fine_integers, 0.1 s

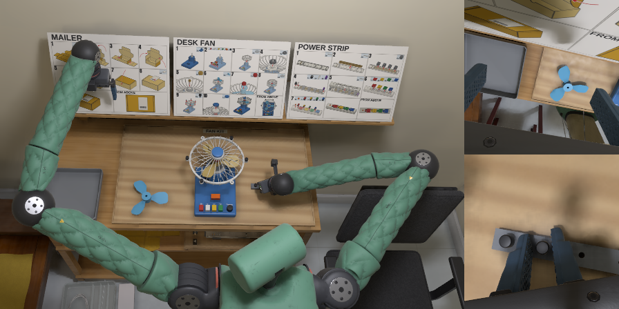R 578 -59 36, 48 19 -86, 37 -93 0, 21. L 707 585 429, 0 0 -100, 0 -100 0, 110. Camera -361 220 1762, 53 -7 -85, -2 -100 7
57803,-5895,3645,-28838,-5533,-7973,2121,70668,58501,42903,31397,4,-33,11000

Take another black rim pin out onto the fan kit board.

57779,-5894,3658,-28835,-5533,-8007,2721,70656,58500,42927,31406,5,-13,11000
